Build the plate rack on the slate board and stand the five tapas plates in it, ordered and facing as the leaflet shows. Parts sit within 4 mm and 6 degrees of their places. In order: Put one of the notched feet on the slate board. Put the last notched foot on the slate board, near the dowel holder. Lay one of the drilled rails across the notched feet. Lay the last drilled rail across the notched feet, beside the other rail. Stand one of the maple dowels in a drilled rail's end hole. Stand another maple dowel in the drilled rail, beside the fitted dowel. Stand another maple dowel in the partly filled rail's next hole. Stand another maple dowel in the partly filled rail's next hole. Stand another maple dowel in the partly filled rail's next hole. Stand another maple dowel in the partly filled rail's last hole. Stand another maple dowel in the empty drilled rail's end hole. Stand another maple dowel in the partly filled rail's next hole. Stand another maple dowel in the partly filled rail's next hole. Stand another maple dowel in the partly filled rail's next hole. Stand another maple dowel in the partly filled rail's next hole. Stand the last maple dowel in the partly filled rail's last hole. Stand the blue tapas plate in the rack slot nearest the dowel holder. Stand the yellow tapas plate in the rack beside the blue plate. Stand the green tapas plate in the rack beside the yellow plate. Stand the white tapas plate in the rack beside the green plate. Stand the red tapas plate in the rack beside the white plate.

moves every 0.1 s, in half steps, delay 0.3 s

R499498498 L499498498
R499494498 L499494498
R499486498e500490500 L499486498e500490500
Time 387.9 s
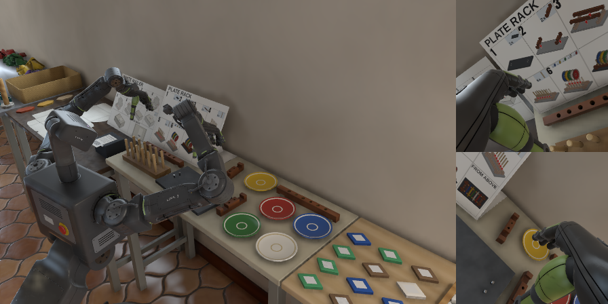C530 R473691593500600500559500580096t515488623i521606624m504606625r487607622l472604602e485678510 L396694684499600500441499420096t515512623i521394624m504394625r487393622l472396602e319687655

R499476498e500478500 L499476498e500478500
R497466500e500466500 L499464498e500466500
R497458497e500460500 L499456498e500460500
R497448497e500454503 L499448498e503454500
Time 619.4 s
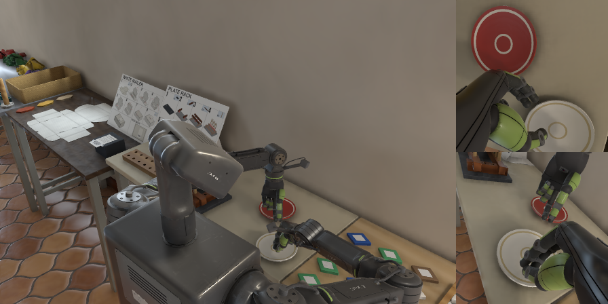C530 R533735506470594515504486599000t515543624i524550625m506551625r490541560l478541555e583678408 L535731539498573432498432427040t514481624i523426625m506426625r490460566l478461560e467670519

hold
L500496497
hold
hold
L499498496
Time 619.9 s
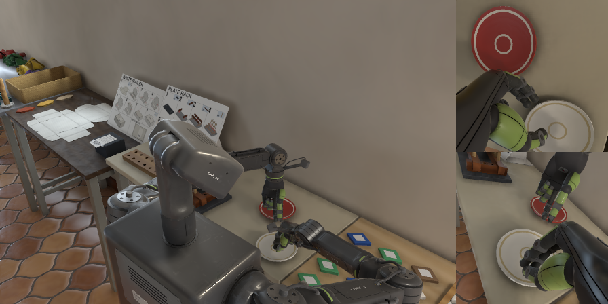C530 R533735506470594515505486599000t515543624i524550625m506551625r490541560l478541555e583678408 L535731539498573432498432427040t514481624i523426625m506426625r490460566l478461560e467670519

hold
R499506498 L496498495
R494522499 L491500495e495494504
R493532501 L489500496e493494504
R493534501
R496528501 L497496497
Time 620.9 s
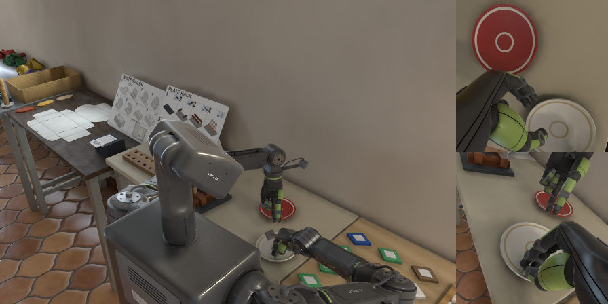C530 R532743506470594515504486599000t515543624i524550625m506551625r490541560l478541555e581683409 L534731539498573432498432427040t514481624i523426625m506426625r490460566l478461560e465669520

R498514491t501512496i498493498m500495498r500501499l500500499
R499512493t501512496r500501498l500501498
Rr500501497
R501508494498500501500i498494497l500501498
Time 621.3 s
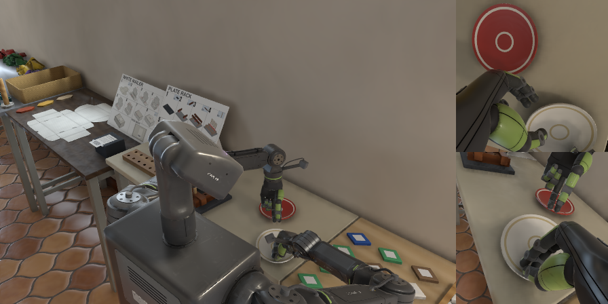C530 R532745506470594515504485599000t515543624i524551625m506550624r490541560l478541555e580685408 L534731539498573432498432427040t514481624i523426625m506426625r490460566l478461560e465669520

Rr500501498
hold
Rt500503499i499498499m500499500r499501498l500500498 L498502491t501495500i500505500m500505500
Rt501502499i500499500m500500501r499500500l501500500 L493510482
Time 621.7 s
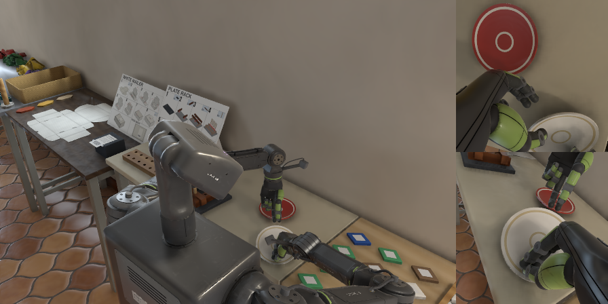C530 R532746506470594515504485599000t515544624i524550625m506549624r490542558l478542552e580685408 L534731539498573432498432427040t514481624i523426625m506426625r490460566l478461560e466669520

Rt501502499m500501501r500499502l501499502 L492516475498500501500i500505500m500505500
Rr500498503l501499503 L493520472497500500500t500497500i500505500m500505500
Ri499498499r500499503 L497520474t500497500i500505500m500505500
Rl500499502 L498516478i500505500m500505500
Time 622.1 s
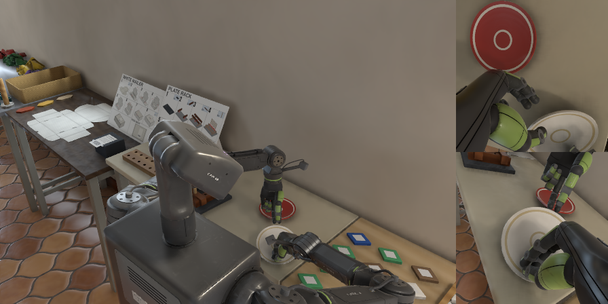C530 R532746506470594515504485599000t515543624i524551625m506549624r490543556l478542551e580685408 L534732537497573432498432427032t515477624i523429625m506430625r490460566l478461560e464670520

Ri499498499 L497512484t500497500i500505500m500505500
L498504491t500497500i500505500m500505500
Rl501500500 Lt500497500i500505500m500505500
Lt500496500i500505500m500505500
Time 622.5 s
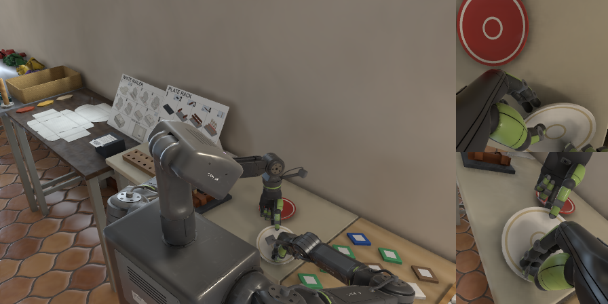C530 R532746506470594515504485599000t516543624i524551625m506550624r490542560l478541554e580685408 L533737532498572431498431428023t515474624i523435625m506435625r490460566l478461560e462673520

Lt500496500i500505500m500505500
Lt500496500i500506500m500505500
Lt500496501i500506500m500506500
Lt500496500i500501499m500501499
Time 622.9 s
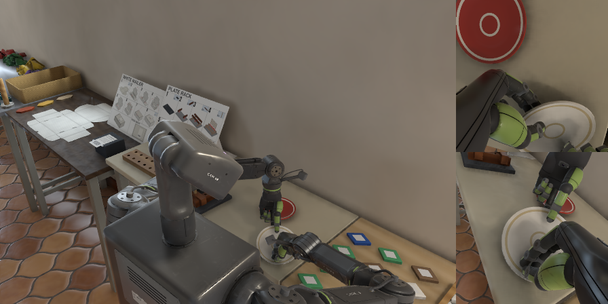C530 R532746506470594515504485599000t516543624i524551625m506550624r490542560l479540555e580685408 L533738531498572431498431428014t515470624i524441626m506442626r490460566l478461560e461673520

Lt499495500
Rr500500501 Lt499494499m500499499
Rt501502499 Lt500495500
Lt500498500
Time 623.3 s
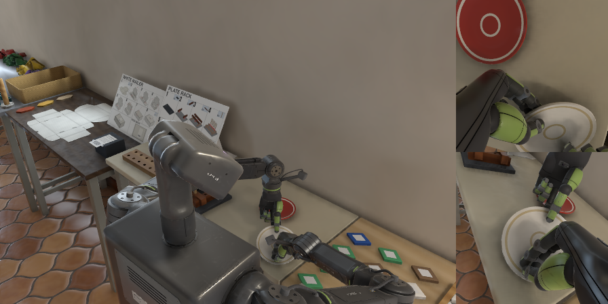C530 R532746506470594515504485599000t516542624i524551625m506549623r490542560l479540555e580685408 L532738532498572431498431428004t516466625i524446626m506446626r490460566l478461560e461673520

R498494488 L499498498t501496499i499503499m500503499
R500474474 Lt501491496i499506498m500506497r500500497l501500497
R511448463502504499500 L499494496506500501500t501488495i498507497m499507496
R526430450502510496500 L501486492513500500500m499507497r500500497
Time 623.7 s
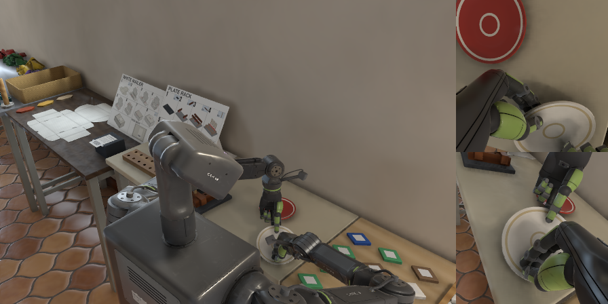C530 R532746505470594515504485599000t516542624i524551625m506550624r490542561l479540555e580685408 L533738531498572431498431428003t515462625i524444625m506444626r490460566l478461560e461673520

R541424443501514494500e536458447 L504476486523500499500i499506498r500500497l501499498
R553426441499518493500 L506470482531500500500l501499498
R559430443499522493500 L505466478536500499500r500500497l500500498
R562432443498522494500 L503464472537500498500r500500497l500500498
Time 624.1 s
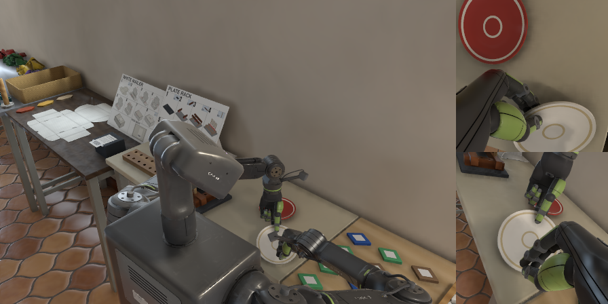C530 R535737499472595517508485599000t516542624i524551625m506551625r490542561l479540555e585682401 L533737531497575434498434425001t515460624i523445625m506445625r490460563l479461557e460673521

R562430443496522493500m500499499 L499462467537500501500
R561430442498522491500 L499460464537500501500r500499498l500499498
R561430442498522491500 L499454464537500501500
R562432443496522493500m500499500 L499446462537500501500
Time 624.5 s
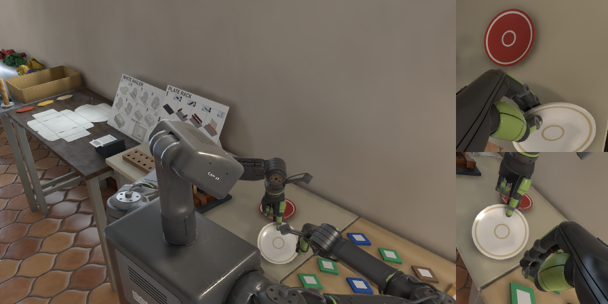C530 R550719485481596520524484596000t516542624i524551625m506551625r490542561l479540555e592673387 L534730527498591459498459409000t515461624i524445625m506445625r491460559l479460554e457668523

R561432445496522493500 L498434460536500499500r499499499l500499498
R561430445496522493500 L497424458534500500500e531454493
R559430446495522491500 L488422479530500501500e519450498
R559430446495522491500 L467432514524500501500r500499499e485440504
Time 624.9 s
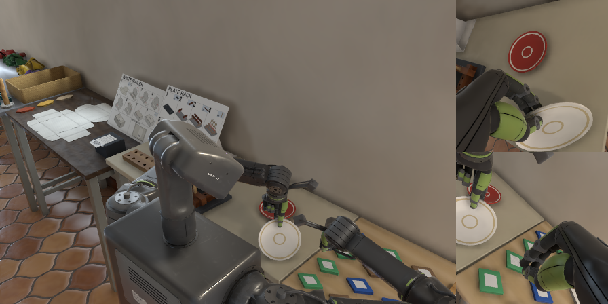C530 R563705473490597521539484591000t516542624i524551625m506550624r490542561l479540555e595664373 L534720520499599486498486401001t515461624i524445625m506446625r491459558l479459552e459662523

R560432448496522493500 L447446549516498500500e449446514
R558432447496522493500 L435460569509496498500e430470516
R558430447494522492500 L430468579507492499500e420486516
R559430449494522492500 L431470580507490499500e428488510
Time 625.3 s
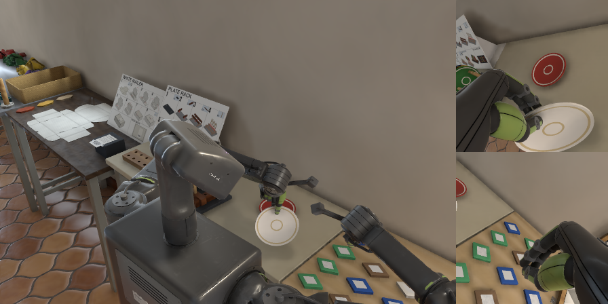C530 R578690461499598520553483583000t516542624i524551625m506550625r490542561l479540555e594655361 L530705520499600507498507400001t515461624i524446625m506446625r490458556l478458551e461651523

R560432448495522494500 L433470579508486501500e433490506
R560432448495522494500 L434470578511484501500e440492503
R553440454495518494500 L434468578511482501500e446494500
R539454465495514494500 L433470579511480501500e452492498
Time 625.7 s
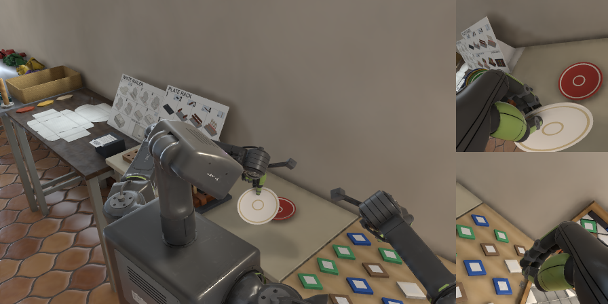C530 R591675449507598516565483574000t516542624i524551625m506550625r490542561l479540555e592650351 L515698537499599513504513401001t515461624i524446625m506446625r490458556l478458551e445646526

R522472479 L433470579511478501500
R508488491499504498500 L431472577513478503500
L433470576513476503500
Rt501503499 L434470578512476505500e479494497
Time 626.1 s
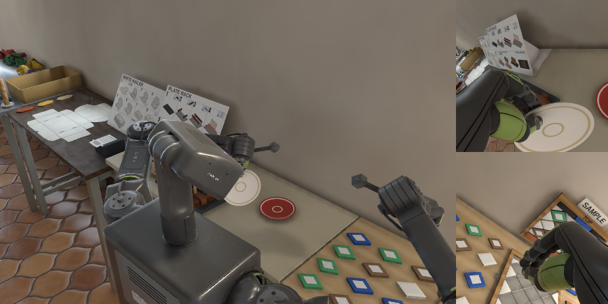C530 R602664440513598512573483566000t516542624i524551625m506550625r490542561l479540555e590646346 L501692555496598520518521404001t515461624i524446625m506446625r490458556l478458551e432645526

L436470576512476505500e487494497
L435470575514474504500e490494498
L435470575512474505500e496494498
L434468578514474507500e506496501
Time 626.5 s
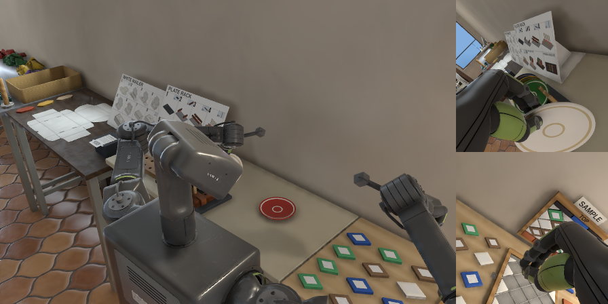C530 R602663439513599511574483565000t516542624i524551625m506550625r490542561l479540555e590646346 L487687573489596527534529411001t515461624i524446625m506446625r490458556l478458551e425644525

L433470576512476508500e508496501
L435468575512476508500e514496501
L446482563511480507500e518502503
L462508545508486504500e515508503
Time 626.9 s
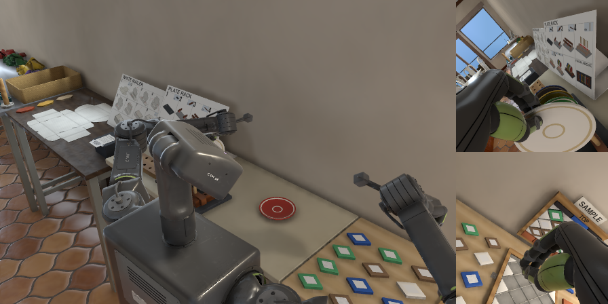C530 R602663439513598511574483565000t516542623i524551625m506550625r490542561l479540555e590646346 L473681590479592532549539422001t515461624i524446625m506446625r490458556l478458551e424643525

L478520523505494503500
L491510508
hold
hold
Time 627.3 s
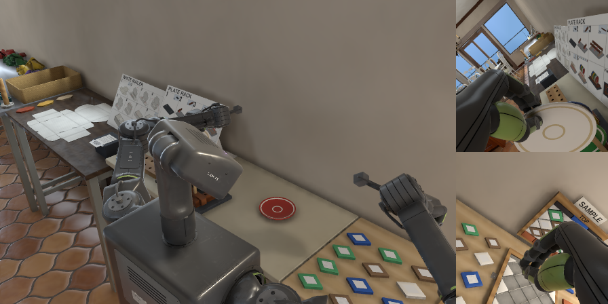C530 R602663439513598511574483565000t516542623i524551625m506550625r490542561l479540555e590646346 L462680603471589534557545431001t515461624i524446625m506446625r490458556l478458551e426643525

hold
hold
L497514497
L495532497
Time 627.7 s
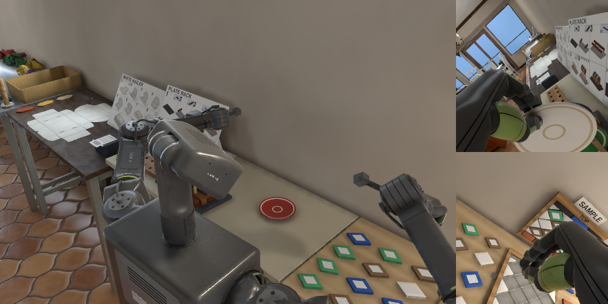C530 R602663439513598511574483565000t516542623i524551625m506550625r490542561l479540555e590646346 L461681604470589535557546432000t515461624i524446625m506446625r490458556l478458551e426644526

L495550497501502502500
L497560497
L497566497
L499566498
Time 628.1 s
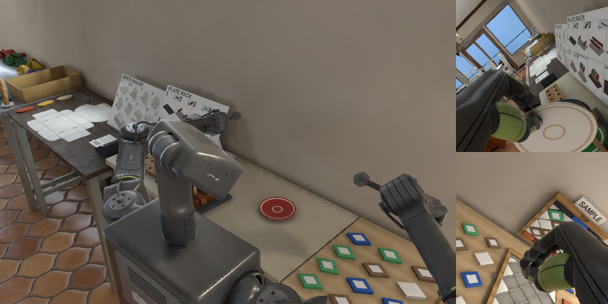C530 R602663439513598511574483565000t516542623i524551625m506550625r490542561l479540555e590646346 L461686604470589535556546432000t515461624i524446625m506446625r490458556l478458551e426646526

L497558500
L496546501e511516501
L496532501e511508501
L499518498
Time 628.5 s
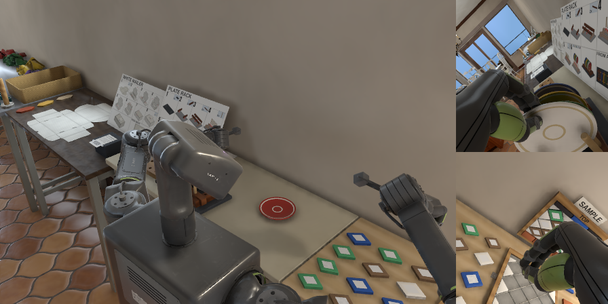C530 R602663439513598511574483565000t516542623i524551625m506550625r490542561l479540555e590646346 L460701604470588536556547431001t515461624i524446625m506446625r490458556l478458551e426652526

L499512496
L499508498
L499506498
hold
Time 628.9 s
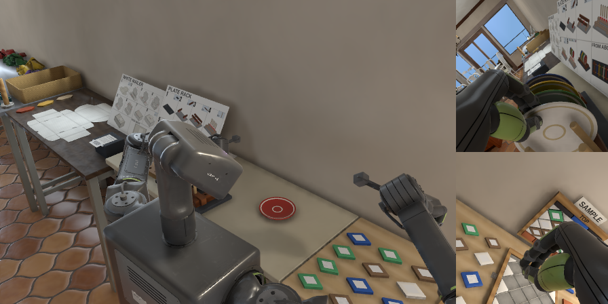C530 R602663439513598511574483565000t516542623i524551625m506550625r490542561l479540555e590646346 L460708604470588536556547431000t515461624i524446625m506446625r490458556l478458551e428655527

hold
hold
Lt501492498i499504499m500505498r500499500
Lt500497499i500502499m500502499
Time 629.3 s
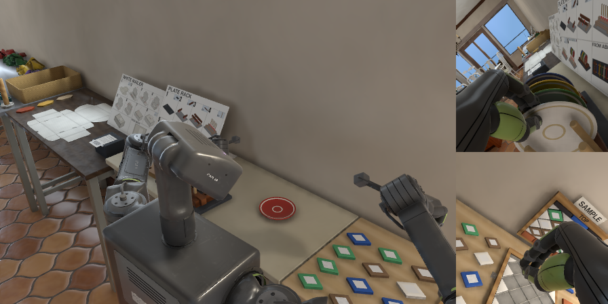C530 R602663439513598512574483565000t516542623i524551625m506550625r490542561l479540555e590646346 L460708604470588536556547432000t515460624i524445625m506445625r490458556l478458551e428655527

Lt500501500i500499500m500499500r500501500
Lt500503500i500497500m500497500r500501500
Lt500504500i500496500m500496500
L499496498
L502484493
L507474486
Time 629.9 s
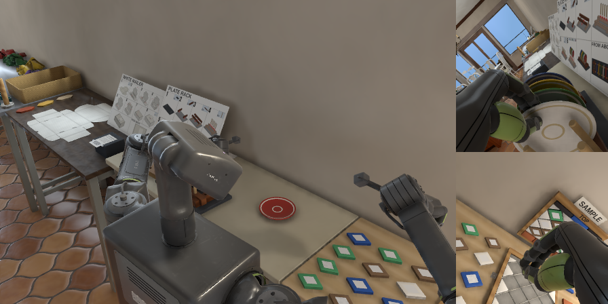C530 R602663439513599511574483565000t516542623i524551625m506550625r490542561l479540555e590646346 L460708604470588536556547431004t514462624i524443625m506443626r490458556l478458551e428655527

L509468482t500501500m500499500r500501502l500501502
L510466484r500500504l500501503
L508468488t500502501i499499500r500501503l501503504
L507474489r500501506l501501505
